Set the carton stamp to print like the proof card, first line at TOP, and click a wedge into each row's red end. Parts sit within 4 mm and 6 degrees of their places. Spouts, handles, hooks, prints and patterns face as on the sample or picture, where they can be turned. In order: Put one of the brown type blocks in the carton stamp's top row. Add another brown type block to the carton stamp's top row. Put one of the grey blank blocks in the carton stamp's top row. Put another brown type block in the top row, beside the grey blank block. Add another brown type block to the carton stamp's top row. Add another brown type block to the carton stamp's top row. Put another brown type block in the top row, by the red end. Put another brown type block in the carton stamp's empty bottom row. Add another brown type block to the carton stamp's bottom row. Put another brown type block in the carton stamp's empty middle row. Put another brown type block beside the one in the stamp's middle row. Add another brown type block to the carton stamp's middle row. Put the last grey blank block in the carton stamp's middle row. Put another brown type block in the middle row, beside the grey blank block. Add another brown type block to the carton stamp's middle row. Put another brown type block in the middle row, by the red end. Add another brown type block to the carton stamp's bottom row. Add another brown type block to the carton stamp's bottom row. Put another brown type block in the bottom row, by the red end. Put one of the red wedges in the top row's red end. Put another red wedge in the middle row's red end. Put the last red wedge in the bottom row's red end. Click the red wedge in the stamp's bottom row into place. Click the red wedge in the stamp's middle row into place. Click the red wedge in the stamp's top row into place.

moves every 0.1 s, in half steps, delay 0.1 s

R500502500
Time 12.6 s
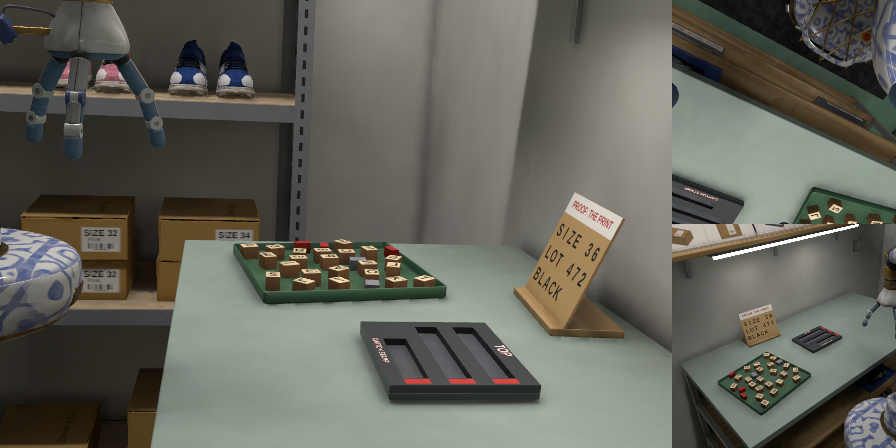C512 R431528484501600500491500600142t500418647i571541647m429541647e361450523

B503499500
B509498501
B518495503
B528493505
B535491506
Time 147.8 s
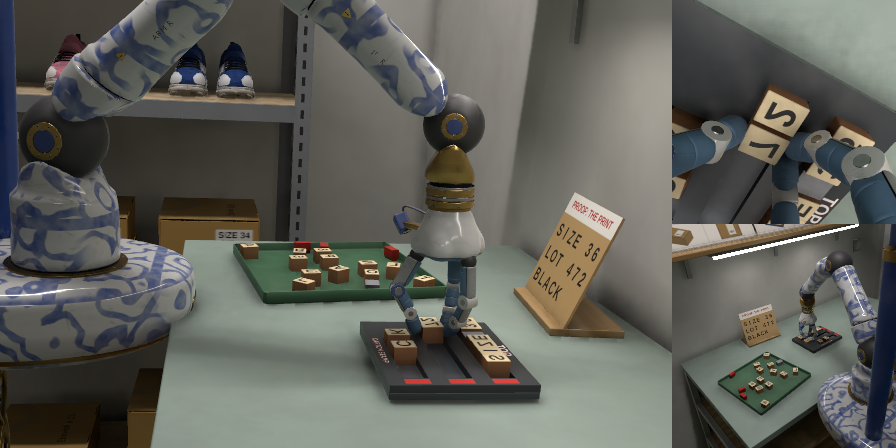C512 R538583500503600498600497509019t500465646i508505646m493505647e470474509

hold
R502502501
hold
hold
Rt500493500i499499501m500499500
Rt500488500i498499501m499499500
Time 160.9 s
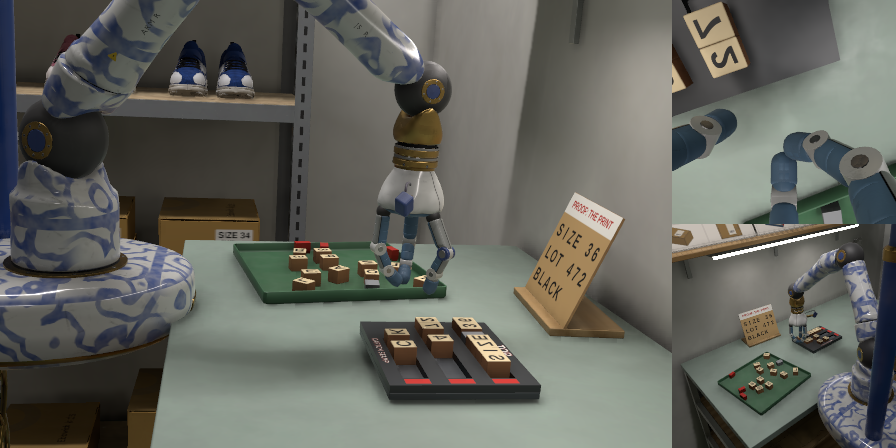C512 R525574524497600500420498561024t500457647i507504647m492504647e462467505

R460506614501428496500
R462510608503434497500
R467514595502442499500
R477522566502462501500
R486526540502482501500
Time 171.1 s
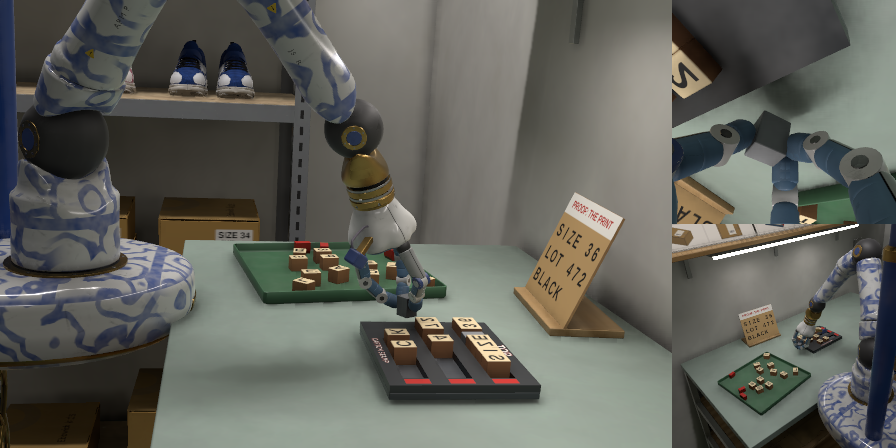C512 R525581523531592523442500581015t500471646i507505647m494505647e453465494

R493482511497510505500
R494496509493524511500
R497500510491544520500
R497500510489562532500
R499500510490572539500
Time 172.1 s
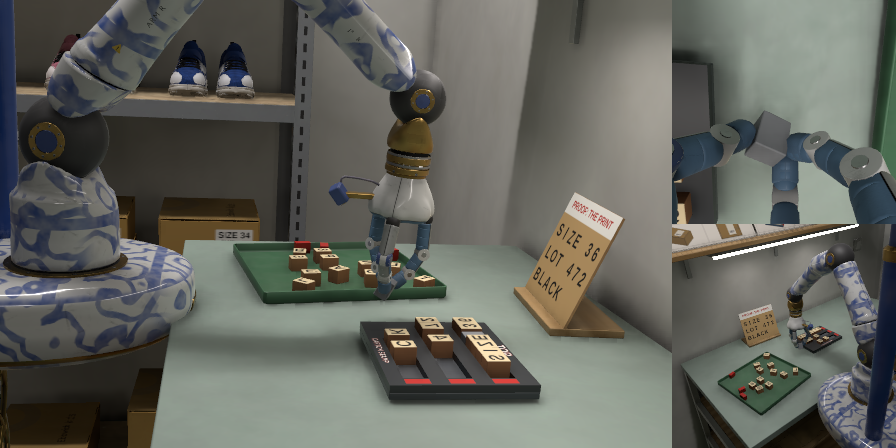C512 R522577527489599507538497593015t500471646i507505647m494505647e462466516

R498510499526578534500
R498512499532578529500
R497512497536578522500
R497512495537576518500
R497512495532564511500
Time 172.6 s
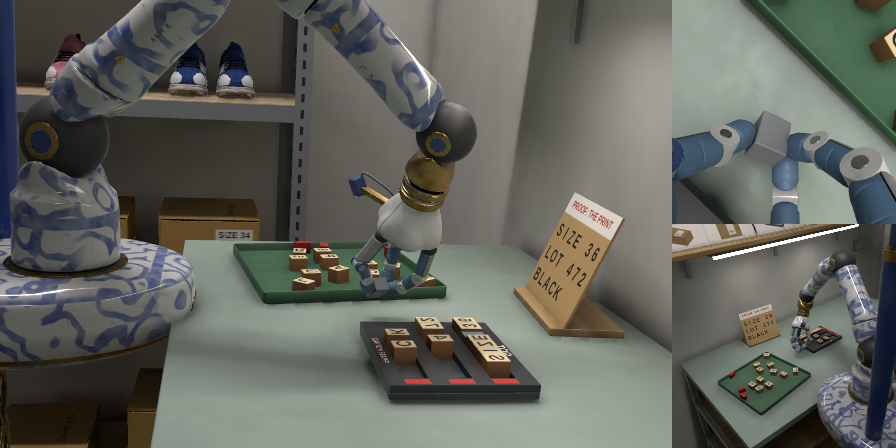C512 R521579528482587546591497541015t500471646i507505647m494505647e470474506

R497514495524548504500
R497516497514528502500
R498516499506512502500
hold
R500504500
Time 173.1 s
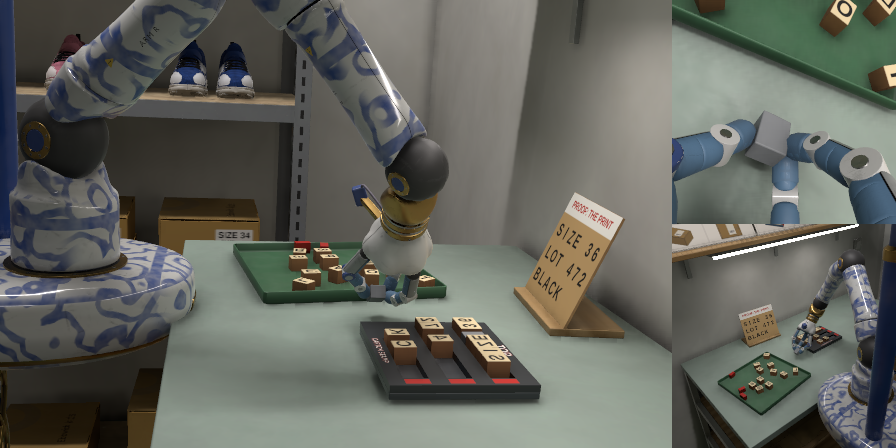C512 R521582528495578563599498511015t500471646i507505647m494505647e468475497

R500502500501500498500
hold
hold
R500514500
R498524499499500502500
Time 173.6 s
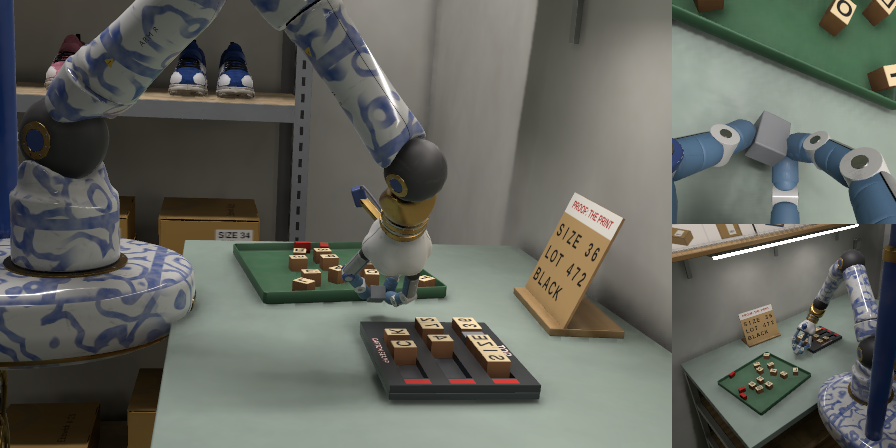C512 R521583528496578563599497511015t500471646i507505647m494505647e469476496

R500524500
R500518500499502502500
hold
hold
R500502500
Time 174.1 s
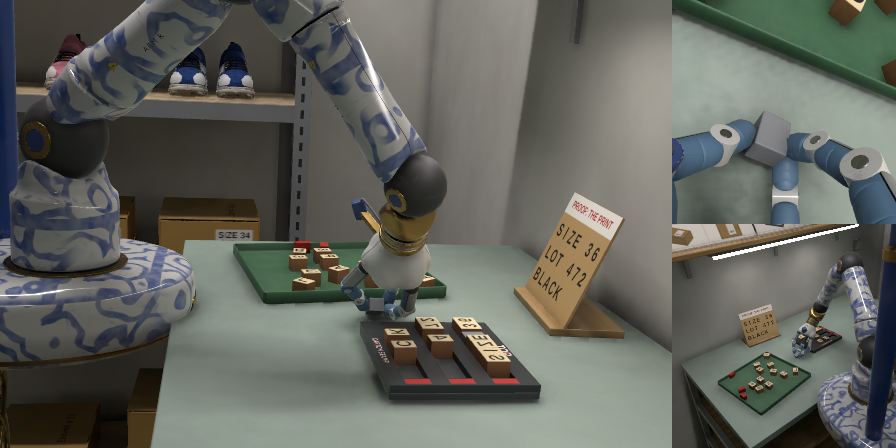C512 R521587528495578563599498510015t500471646i507505647m494505647e471478496

hold
Rt500490500i500499500m499499500
Rt500482500m499498500
Rt500475499i499498499
Rt500487500i499500500
Rt500500501m501501500
Rt500508501
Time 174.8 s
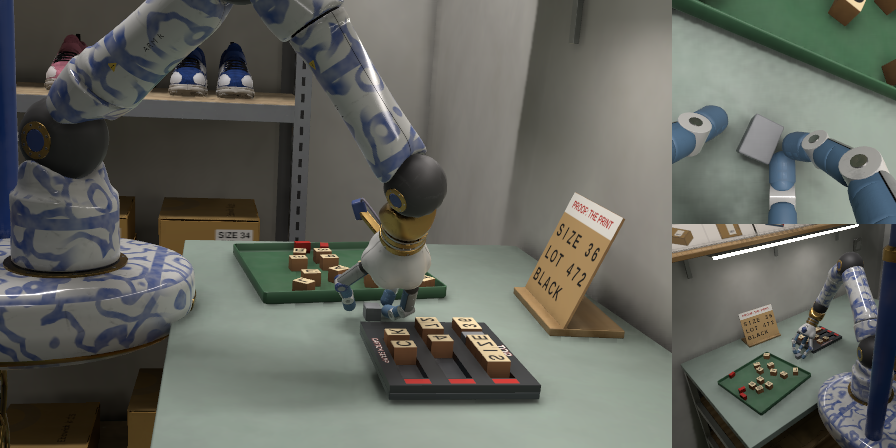C512 R521587528495578563599498510029t500449645i507503647m492503647e471478496

Rt500507501
hold
hold
hold
R502502499
hold
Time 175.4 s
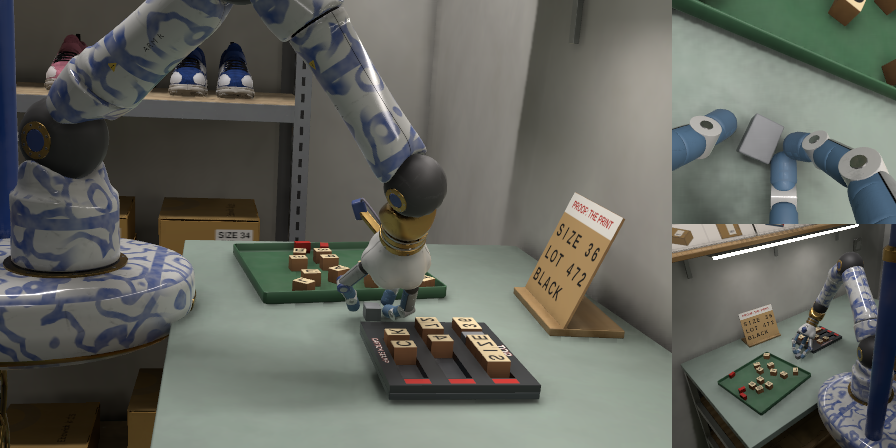C512 R521587528495578563599498510024t500457647i507504647m493504647e471478496

R502492494
R500484492
R500484494494500498500
R501488496486500498500
R502490501476500498500
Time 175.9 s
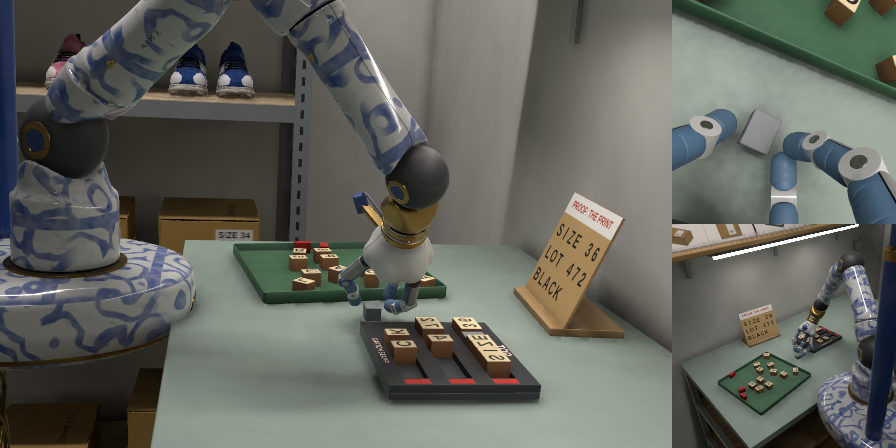C512 R522584527495579561599498510024t500457647i507504647m493504647e469476496

R503490505468500498500
R502490509461500498500
R499490510461500498500
R501492511462500496500
R501494511461500498500
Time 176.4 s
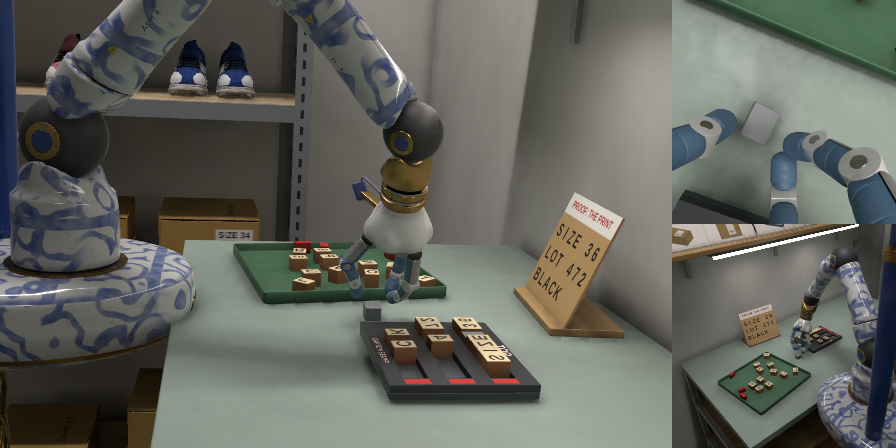C512 R522581527497593536599499510024t500457647i507504647m493504647e464468510

R501494511461500498500
R501494511463500499500
R499494512471500499500
R501496511482500499500
R500498506490500499500
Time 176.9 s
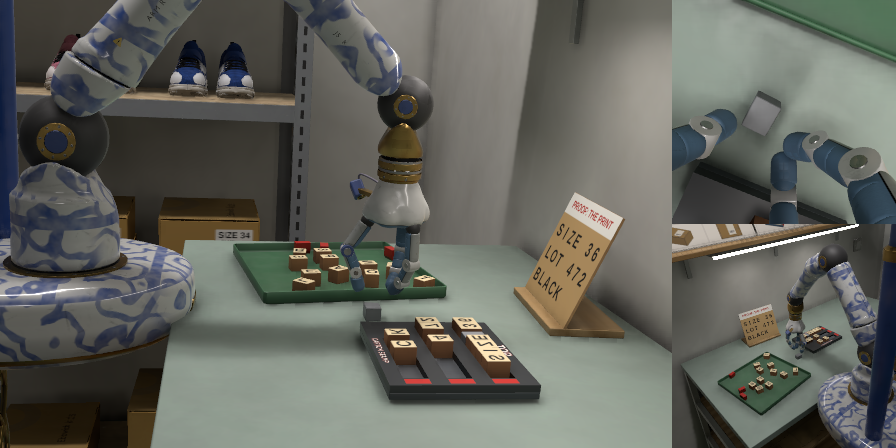C512 R522579530500600504599500510024t500457647i507504647m493504647e460465526

hold
hold
hold
R498504501500494500500
R493506504500484500500
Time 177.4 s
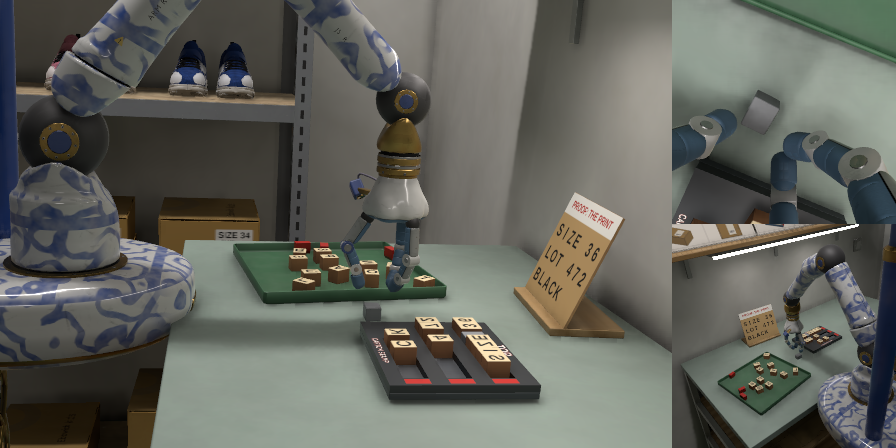C512 R522578530500600500599500510024t500457647i507504647m493504647e460465528

R492504506502466501500
R493504504502448501500
R493504502500438500500
R495504505500432500500
R495504505500428500500
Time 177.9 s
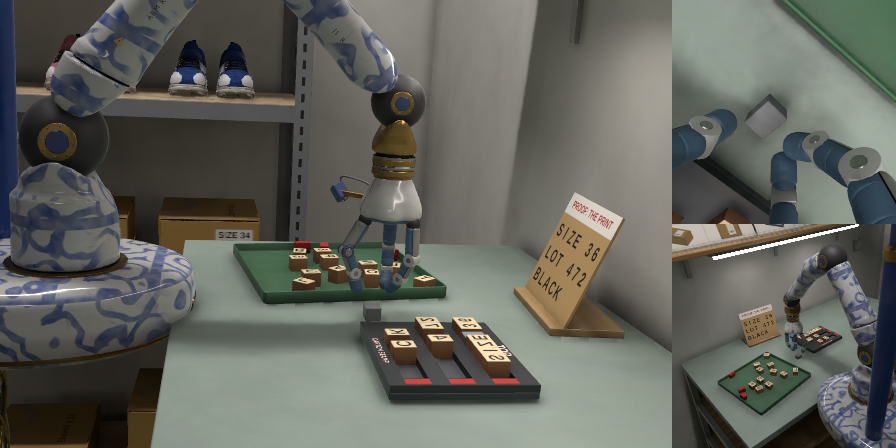C512 R521579531500600500589500545024t500457647i507504647m493504647e459464526

R493504502502428501500
R493504504502428501500
R493504504500428500500
R495504505500428500500
R495504505500430500500
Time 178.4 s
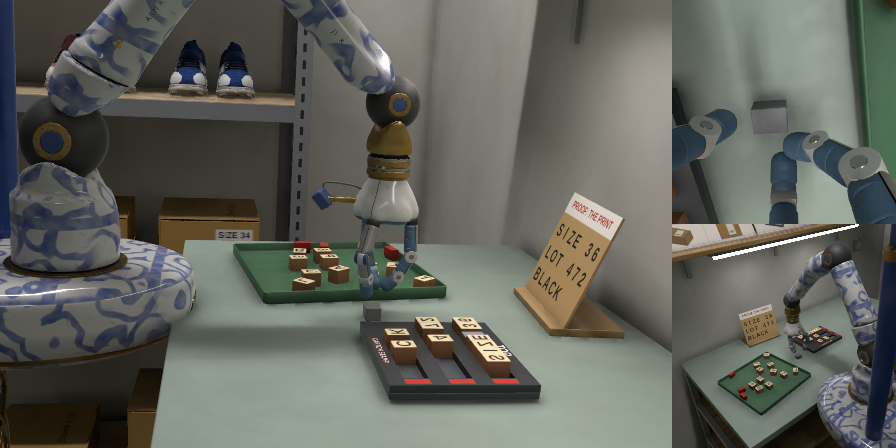C512 R519580533500600500540500592024t500457647i507504647m493504647e459464521

R493504504500440500500
R493504504500452500500
R492504506502472501500
R490506506502488501500
R493504504
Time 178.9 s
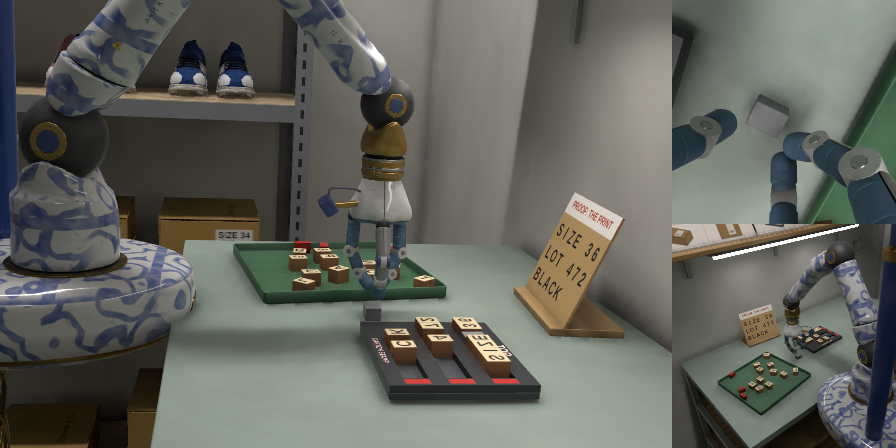C512 R517580534500600500491500600024t500457647i507504647m493504647e459464518

hold
R500502500
hold
R500504500
R500516500
R501528498
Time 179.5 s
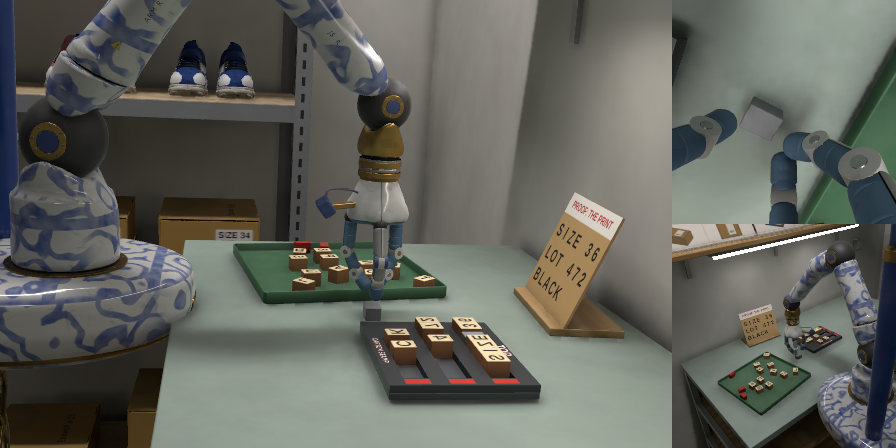C512 R516581535500600500490499599024t500457647i507504647m493504647e459464518

R501532498
R498528499
R498518499
hold
hold
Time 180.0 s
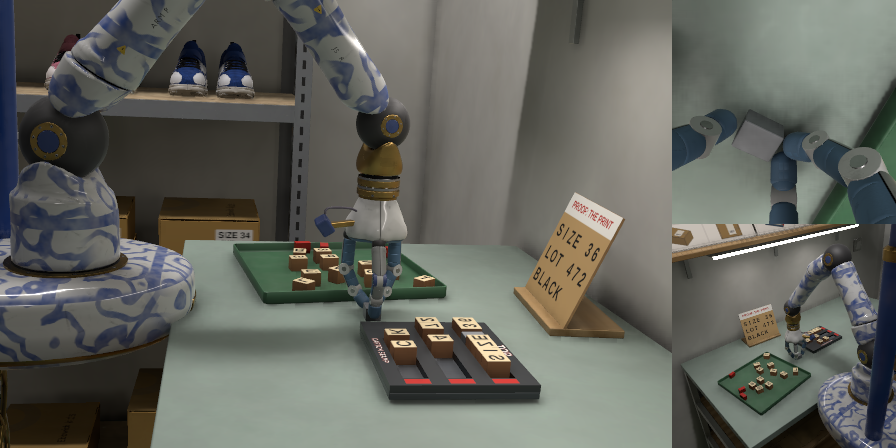C512 R516587534500600500490499599024t500457647i507504647m493504647e463466519

hold
Rt500508500
hold
hold
hold
Rt500505499i499499499m501499499
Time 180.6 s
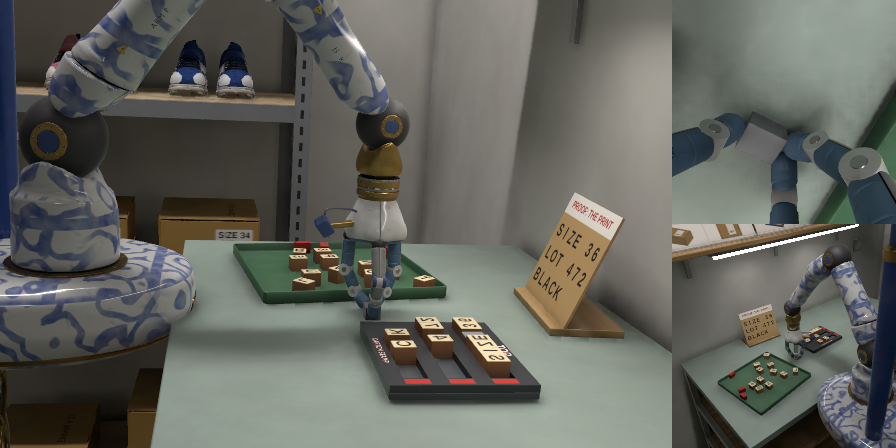C512 R516587534500600500490500599020t500463647i507505647m493505647e463466519

Rt500506499i499499498m501498499
Rt500507499i499498498m502497499
Rt500507498i499497497m502497498
Rt500507498i499496498m503496498
Ri498495498m503495497
hold
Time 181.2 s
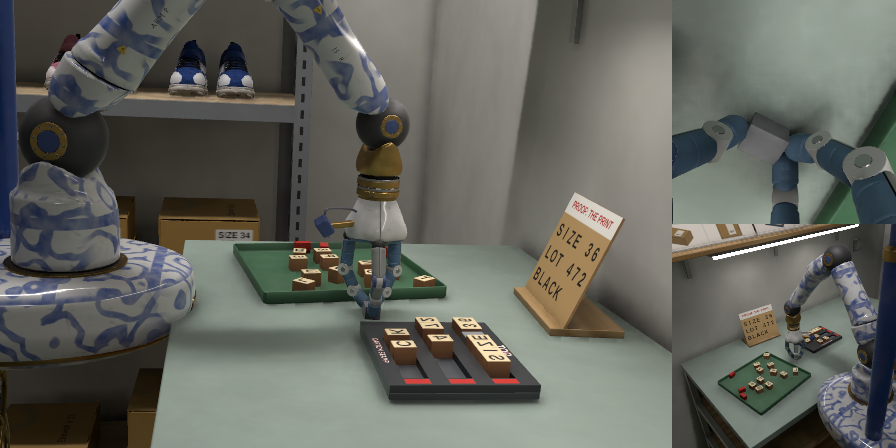C512 R516587534500600500490500599019t500465647i508505646m493505647e462466519

hold
R500482500
R501460498
R504444491500504500500
R510440478500514500500
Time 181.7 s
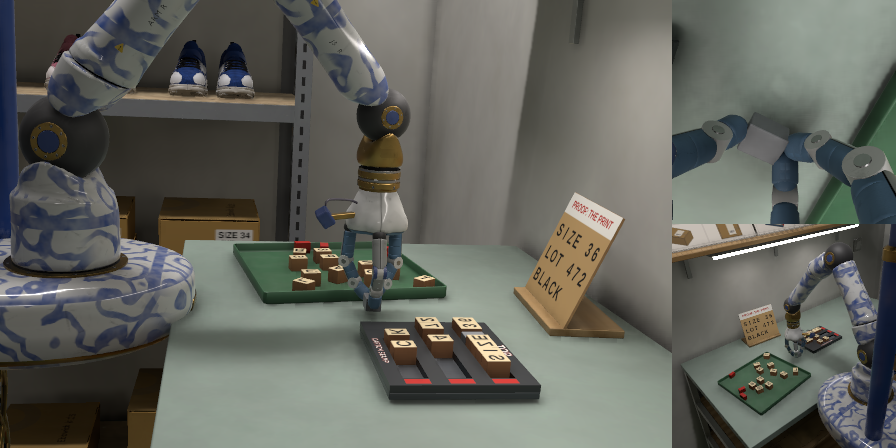C512 R516583534500600500490500599019t500465647i508505646m493505646e460464518

R521450452502538499500
R531468428507560498500
R539486415507574498500
R537498413505582495500
R537504413505584495500
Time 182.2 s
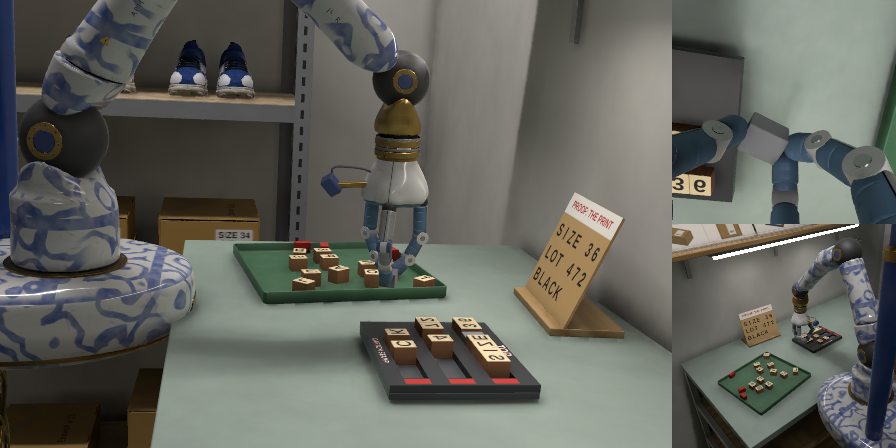C512 R523571520502600504531496595019t500465647i508505646m493505646e456462514

R535506412504584493500
R538506411502584492500
R537506415502580492500
R536512416500576492500
R533518420498568493500
